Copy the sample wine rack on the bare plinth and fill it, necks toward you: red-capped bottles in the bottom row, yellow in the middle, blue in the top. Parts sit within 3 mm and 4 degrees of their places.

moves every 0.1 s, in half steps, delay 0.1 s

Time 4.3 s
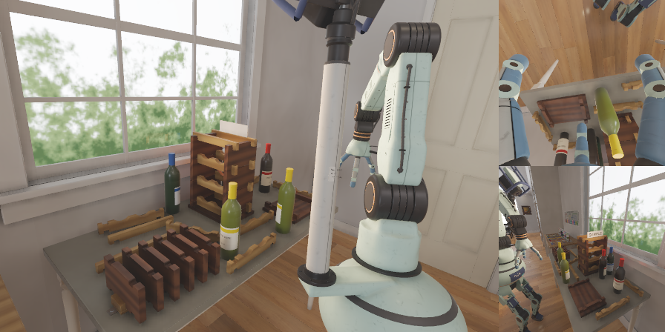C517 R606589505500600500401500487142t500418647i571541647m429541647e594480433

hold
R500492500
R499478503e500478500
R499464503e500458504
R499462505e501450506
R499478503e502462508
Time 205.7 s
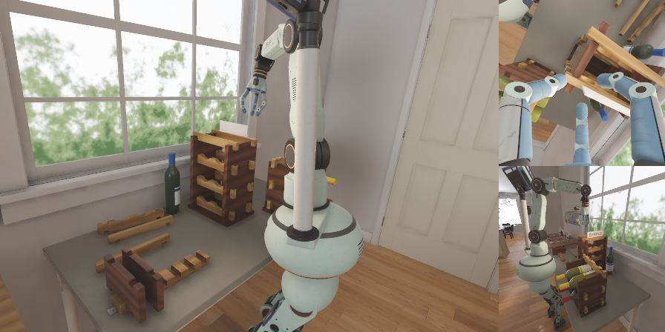C517 R502540563483597481422498562048t500469646i528516647m472516647e538471493

R385488453
R386494454499502505500
R383504456497502507500
R384514458497504507500
R384526463497504507500
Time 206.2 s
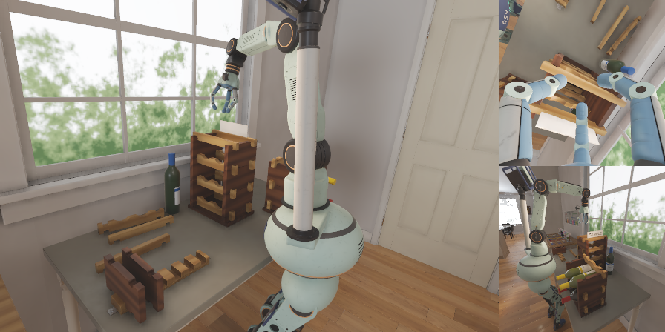C517 R470538550480596480424497564048t500469646i528516647m472516647e534472492

R387540468496502505500
R389554471496502505500
R397568476497504507500
R406580480
R413590483499502505500
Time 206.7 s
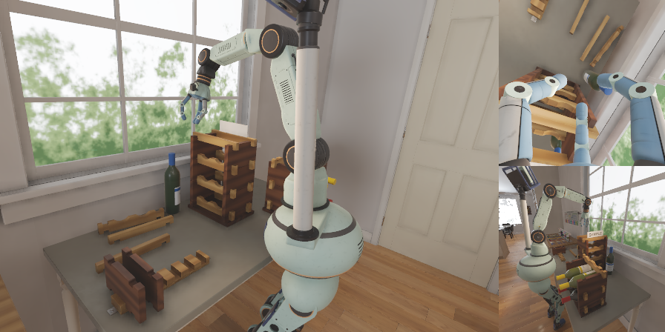C517 R441552542476595478425497567048t500469646i528516647m472516647e522476499

R417594487499504505500
R421598489498504504500
R423600488498502504500
R423600488499502505500
R426602489499504505500
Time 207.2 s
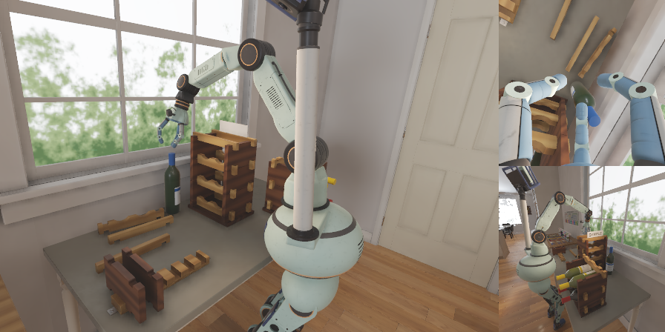C517 R419578538474593476427497568048t500469646i528516647m472516647e504487507

R427602488499504505500
R426604489499502505500
R428604490498502504500
R433606489498504504500
R434610488498506504500
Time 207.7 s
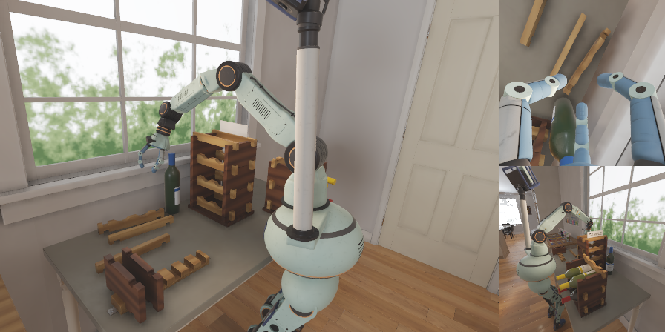C517 R399605535471592475429497570048t500469646i528516647m472516647e486505513

R438610491498508504500
R443614490497508502500
R448614492497510502500
R455612495496512500500
R466596497496510500500
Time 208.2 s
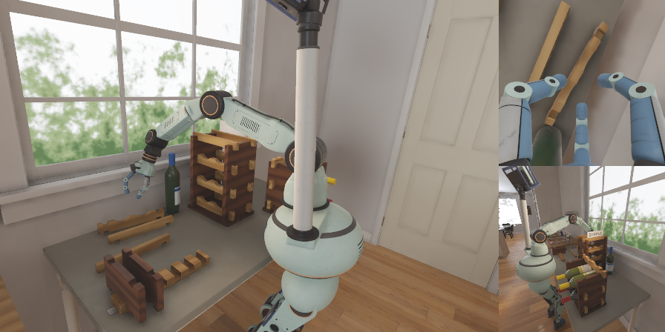C517 R384635532468591474434499575048t500469646i528516647m472516647e472531516

R481568500497506502500
R493540500
R498518501
hold
hold
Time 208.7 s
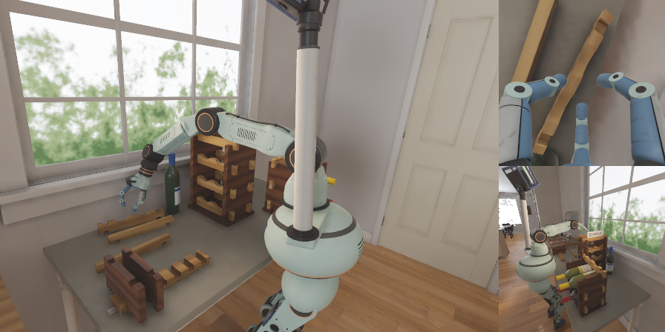C517 R380648532467590473437500577048t500469646i528516647m472516647e467546517

hold
R500522500
R502544499
R502550499502502499500
R500546500t500504500i496498500m504498500
R500542500500500500500
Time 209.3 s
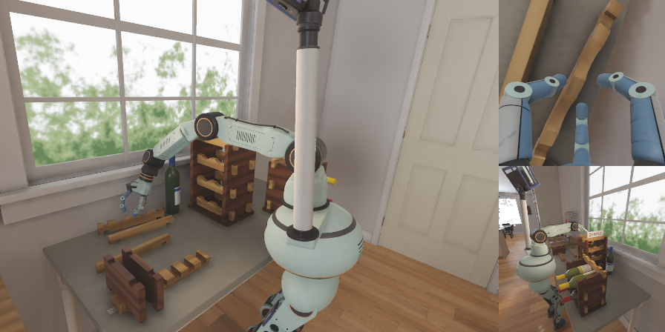C517 R380655532467591473437500578048t500469646i528516647m472516647e467552517

R501536502t500504500i496498500m504498500
R501520502i496498499m504498499
Rt500508498i489494496m511494496
Rt500502500i496498499m504498499
Rt500506498i492495497m508495497
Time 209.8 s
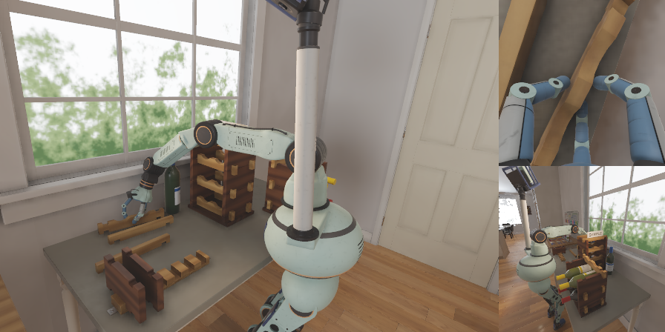C517 R380662532467591473437500578032t500475646i520512645m480512645e466559517

Rt500511495i488492494m512493494
Rt500517492i482489489m518489489
Ri486490492m514491492
Rt500519492i490490494m509490495
Ri495489496m505490496
